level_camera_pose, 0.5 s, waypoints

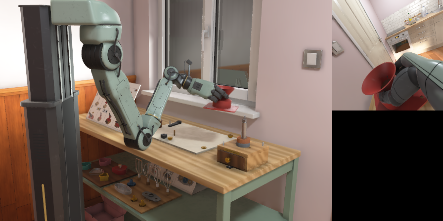R 264 297 1573, 76 47 45, 50 3 -87, 27, tips 18 25 148, 19 87 150, 8 54 76, -14 52 67. Base. Camera 573, 0 23 97, 100 0 0
R566574643576547545550503413027t500500500i500500500m500500500r500500500 B500500500

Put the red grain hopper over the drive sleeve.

R578563618588544517518502402012t505528493i504471492
